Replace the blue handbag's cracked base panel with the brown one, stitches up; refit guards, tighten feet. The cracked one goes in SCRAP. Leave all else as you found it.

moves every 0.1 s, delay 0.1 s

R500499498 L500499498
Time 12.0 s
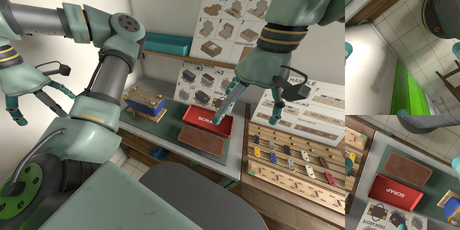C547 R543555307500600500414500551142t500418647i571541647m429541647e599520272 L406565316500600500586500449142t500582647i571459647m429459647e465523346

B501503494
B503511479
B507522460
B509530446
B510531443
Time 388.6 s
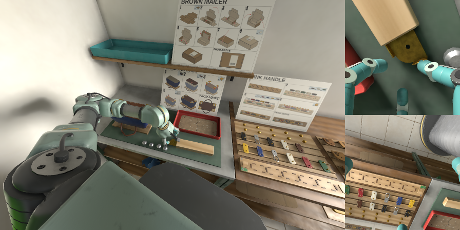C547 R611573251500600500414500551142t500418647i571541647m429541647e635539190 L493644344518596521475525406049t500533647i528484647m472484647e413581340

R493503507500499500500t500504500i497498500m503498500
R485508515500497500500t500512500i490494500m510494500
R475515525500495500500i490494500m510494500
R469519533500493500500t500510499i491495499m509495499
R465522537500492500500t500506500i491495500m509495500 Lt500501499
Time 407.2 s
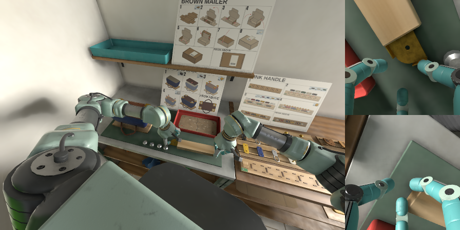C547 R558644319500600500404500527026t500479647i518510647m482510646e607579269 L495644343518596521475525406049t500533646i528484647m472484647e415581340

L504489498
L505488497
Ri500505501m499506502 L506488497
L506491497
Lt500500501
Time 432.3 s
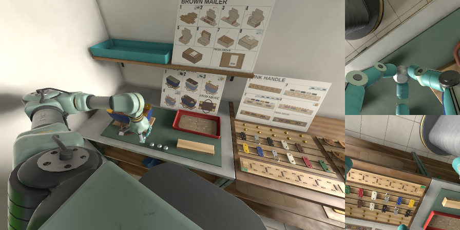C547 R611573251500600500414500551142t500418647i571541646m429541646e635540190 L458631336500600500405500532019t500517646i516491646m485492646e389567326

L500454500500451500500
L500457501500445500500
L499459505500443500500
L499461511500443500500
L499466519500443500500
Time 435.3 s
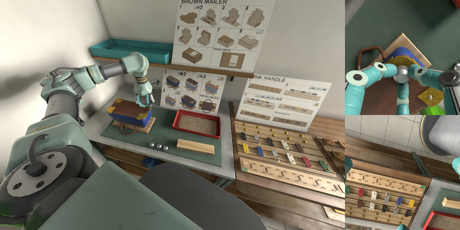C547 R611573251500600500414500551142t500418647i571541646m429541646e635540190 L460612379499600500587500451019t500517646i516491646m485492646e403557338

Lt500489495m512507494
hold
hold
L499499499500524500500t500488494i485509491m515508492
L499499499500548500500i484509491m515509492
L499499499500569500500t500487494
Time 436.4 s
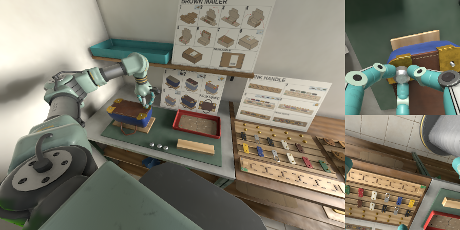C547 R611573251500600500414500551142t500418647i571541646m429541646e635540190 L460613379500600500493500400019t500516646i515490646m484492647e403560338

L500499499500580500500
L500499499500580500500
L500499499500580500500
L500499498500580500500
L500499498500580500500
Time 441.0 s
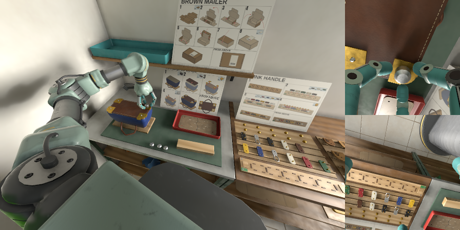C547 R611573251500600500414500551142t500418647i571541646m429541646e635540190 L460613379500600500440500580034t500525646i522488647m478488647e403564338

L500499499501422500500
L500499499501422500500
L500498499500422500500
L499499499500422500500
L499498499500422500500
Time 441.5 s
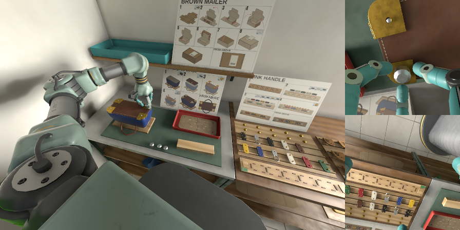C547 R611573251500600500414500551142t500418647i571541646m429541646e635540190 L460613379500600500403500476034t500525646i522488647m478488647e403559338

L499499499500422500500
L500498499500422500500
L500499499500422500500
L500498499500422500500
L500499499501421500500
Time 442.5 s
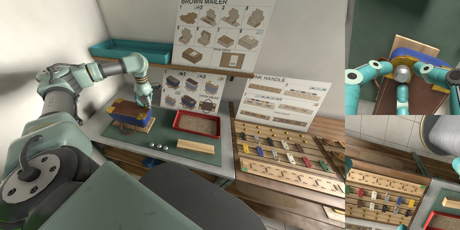C547 R611573251500600500414500551142t500418647i571541646m429541646e635540190 L460613379500600500563500422034t500525646i522488647m478488647e402553338

hold
hold
hold
L500499499501499500500
hold
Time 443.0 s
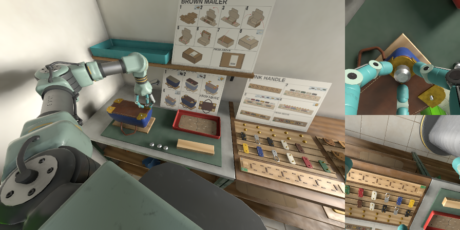C547 R611573251500600500414500551142t500418647i571541646m429541646e635540190 L460613379500600499587500451034t500525646i522488647m478488647e402552338

hold
L499499499500500500500
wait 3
Le503491501
Le503484501
Le505479502
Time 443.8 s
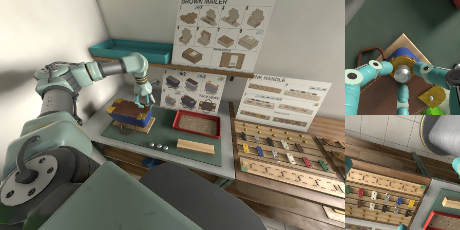C547 R611573251500600500414500551142t500418647i571541646m429541646e635540190 L460613379500600500587500451034t500525646i522488647m478488647e402552338

Le504479501
Le505479501
Le507479502
Le507477501
Le508477501
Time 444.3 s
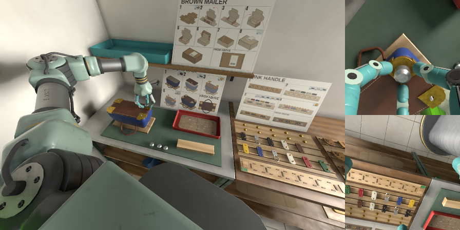C547 R611573251500600500414500551142t500418647i571541646m429541646e635540190 L460613379500600500587500451034t500525646i522488647m478488647e403543338

Le509476501
Le510476501
L500498498e511476501
Le511479501
hold
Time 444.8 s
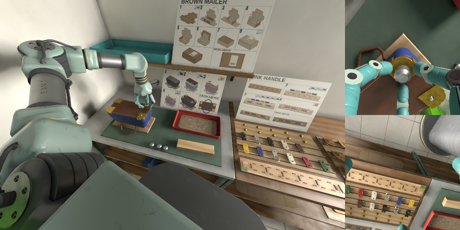C547 R611573251500600500414500551142t500418647i571541646m429541646e635540190 L460613379500600500587500451034t500525646i522488647m478488647e406534338

hold
hold
R499499499
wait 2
L499499500t500496501i495503500m505503500
hold
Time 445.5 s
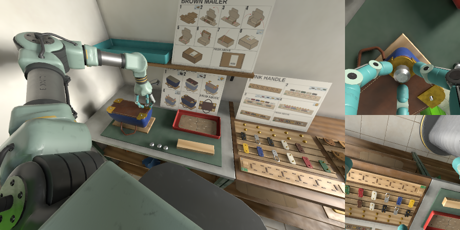C547 R611573251500600500414500551142t500418647i571541646m429541646e635540190 L460612379500600500587500451034t500525646i522488647m478488647e407531338

Lt500495500i495503500m505503500
Lt500494500i494503500m505503500
L499499499t500494500i494503500m505503500
Lt500498499i497501499m502501499
Lt500494497i491505495m508505496
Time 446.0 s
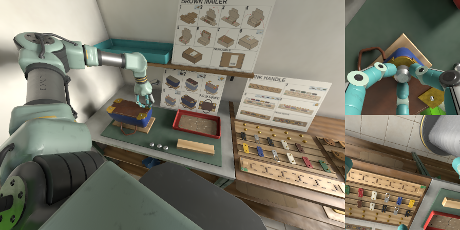C547 R611573251500600500414500551142t500418647i571541646m429541646e635540190 L460612379500600500587500451021t500519648i516491648m484491648e407531338

Lt500489494i485508491m514508492
Lt500486493i482510489m517510490
Lm517509490
Li483509490
Lt500488494
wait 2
L499499498500524500500e492522501
L499499498500548500500e489535502
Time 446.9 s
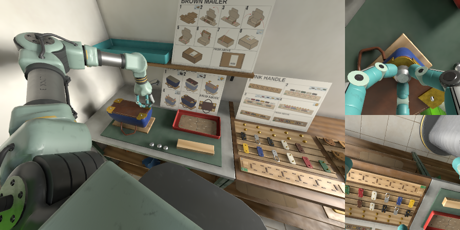C547 R611573251500600500414500551142t500418647i571541646m429541646e635540190 L460613379500600500587500451019t500518646i515492647m485492646e407531338

L499499499500569500500
L498498499500577500500
L498498499500580500500
L499498498500580500500
L499498499500580500500
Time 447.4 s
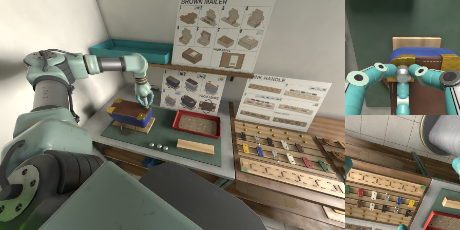C547 R611573251500600500414500551142t500418647i571541646m429541646e635540190 L460613379500600500515500401019t500518646i515491647m485492646e403542338

L499498499500580500500
L498498499500580500500i483511490m516507491
L498498498500581500500
L498498498500581500500
L498498499500581500500
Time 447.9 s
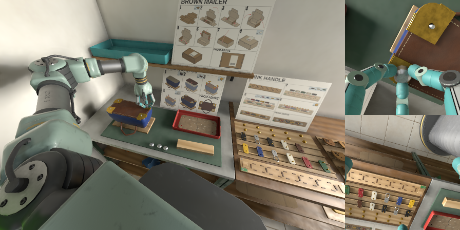C547 R611573251500600500414500551142t500418647i571541646m429541646e634540190 L460613379500600500419500441019t500517646i515491647m485491646e402546338

L498498499500580500500e501506501
L498498499500580500500
L499498499500580500500
L499499499500580500500
L499498499500580500500
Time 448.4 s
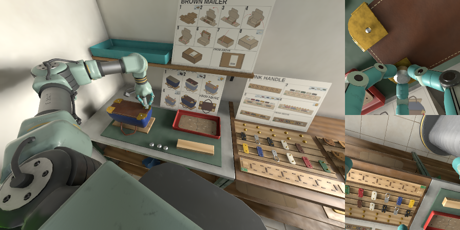C547 R611573251500600500414500551142t500418647i571541646m429541646e634540190 L460613379500600500410500544019t500517646i515491647m484491646e402549338

L498498499500580500500m518508490
L498498499501581500500
L498498499501581500500
L498498499501581500500e502507502
L498498499500580500500
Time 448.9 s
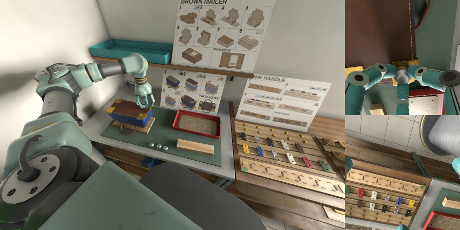C547 R611573251500600500414500551142t500418647i571541646m429541646e634540190 L460613379500600500497500600019t500517646i514491647m484491646e402553338

L499498499500580500500
L499498499500580500500
L499498499501580500500
L499498499501576500500t500491496i488508493m514505493
L499498499500556500500t500497499i496503498m505502498
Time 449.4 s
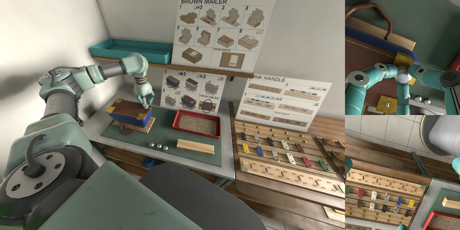C547 R611573251500600500414500551142t500418647i571541646m429541646e635540190 L460613379500600500587500549019t500518646i515492647m484492646e402556338

L499497499500529500500t500501500i500499500m499499500
L499498499500490500500t500501500i501498500m498499500e502494502
L499498499500457500500t500502499i502498500m497498500
L500499499500434500500t500503499i503498500m497497500
L500499499500424500500t500505499i506497499m496497500
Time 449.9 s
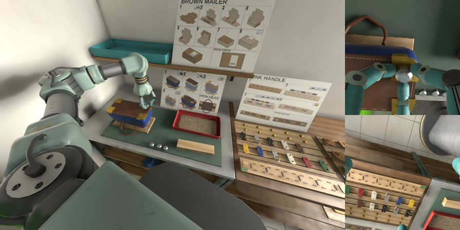C547 R611573251500600500414500551142t500418647i571541646m429541646e635540190 L460613379500600500592500539025t500522646i517490647m482491646e402556338

L500499499500422500500t500504500m497497500
L500499499500421500500t500501501i503498500
L500498499500421500500
L500498499500420500500
L500498499500420500500
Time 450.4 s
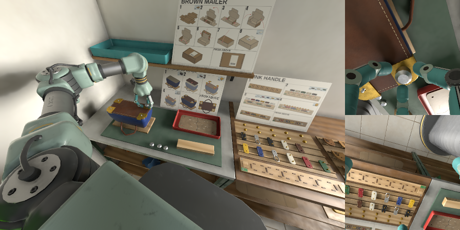C547 R611573251500600500414500551142t500418647i571541646m429541646e635540190 L460613379500600500511500599034t500525647i522487647m478488646e402553338

L499499499500421500500
L499499499500421500500e504490502
L499499499500421501500
L500498499500420501500
L500498499500420500500
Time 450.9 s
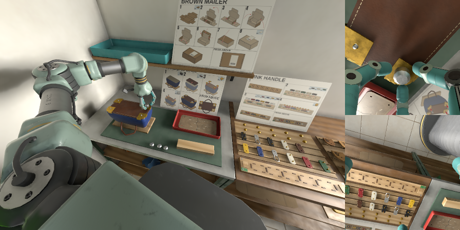C547 R611573251500600500414500551142t500418647i571541646m429541646e635540190 L460613379500600500418500557034t500525647i522487647m478488646e402550338

L500499499500420500500
L500499499500421500500
L499499499500421500500
L500499499500421500500
L500498499500421500500e503490501
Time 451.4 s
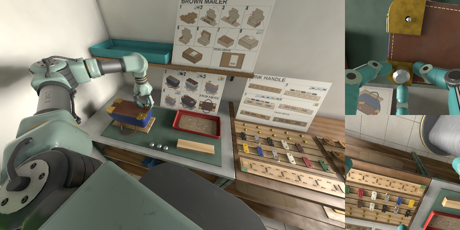C547 R611573251500600500414500551142t500418647i571541646m429541646e635540190 L460613379500600500411500455034t500525647i522487647m478488646e403547338

L500498499500421500500
L500498499500420500500
L499499499500420500500
L499499499500420500500e504489501
L499499499500421500500
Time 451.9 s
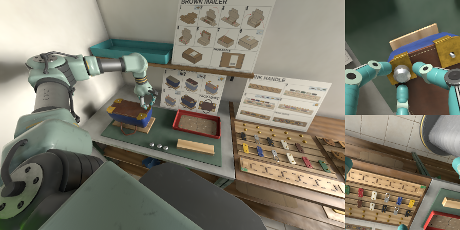C547 R611573251500600500414500551142t500418647i571541646m429541646e635540190 L460613379500600500497500400034t500525647i522487647m478488646e403544338

L500498499500421500500
L500498498500421500500t500495500i497503500m503502500
L500499498500420500500t500494500i496503500m504502500
L500499499500424500500t500494500i496503500
L499499499500444500500t500494500i495503500m504502500
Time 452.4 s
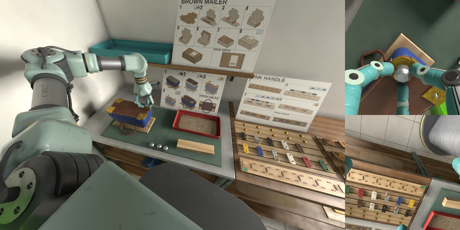C547 R611573251500600500414500551142t500418647i571541646m429541646e635540190 L460613379500600500587500450027t500520647i519489647m481489646e404540338

Lt500500499i495502500m504502500
Li495503500m504502500
Lt500500499i500500499m504502500
L499499499500499500500t500494498i495502497m503502498
Lt500489496i489505494m509505495
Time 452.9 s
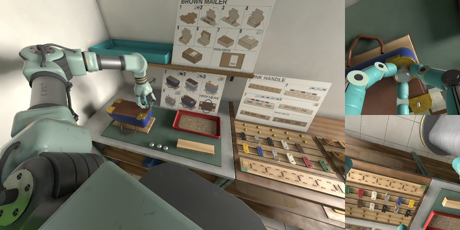C547 R611573251500600500414500551142t500418647i571541646m429541646e635540190 L460613379500600500599500486022t500521647i517491647m484491647e404538338

Lt500488496i487507494m510506494
hold
L499498499500513500500m510507495e504497502
L499499499500536500500
L499499499500558500500t500489495
L499499498500572500500i488508494m511506494
